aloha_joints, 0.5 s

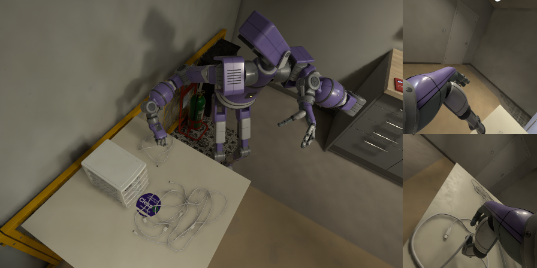R joints -30 22 61 98 96 -68 -91, 121 -525 47, 14 -12 -98, 88 46 7, 14, tips 17 26 107, 17 68 108, 6 43 74, -10 40 66. L joints 117 29 -62 129 -131 92 -45, 467 -56 499, 34 -75 -57, -92 -40 -1, 96, tips 15 12 123, 21 -106 124, 4 -106 125, -13 -107 122. Torso joints 445. Camera 902 -626 1231, -54 24 -80, 25 96 12
[2.039, 0.501, -1.085, 2.259, -2.290, 1.603, -0.792, 1.00, 0.015, 0.012, 0.123, 0.021, -0.106, 0.124, 0.004, -0.106, 0.125, -0.013, -0.107, 0.122, -0.528, 0.385, 1.065, 1.714, 1.682, -1.185, -1.581, 0.15, 0.017, 0.026, 0.107, 0.017, 0.068, 0.108, 0.006, 0.043, 0.074, -0.010, 0.040, 0.066, 0.445]

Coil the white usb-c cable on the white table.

[2.039, 0.501, -1.085, 2.259, -2.290, 1.603, -0.792, 1.00, 0.015, 0.012, 0.123, 0.021, -0.106, 0.124, 0.004, -0.106, 0.125, -0.013, -0.107, 0.122, -0.540, 0.387, 1.081, 1.733, 1.689, -1.194, -1.563, 0.15, 0.017, 0.027, 0.106, 0.017, 0.067, 0.108, 0.006, 0.043, 0.074, -0.010, 0.040, 0.065, 0.445]
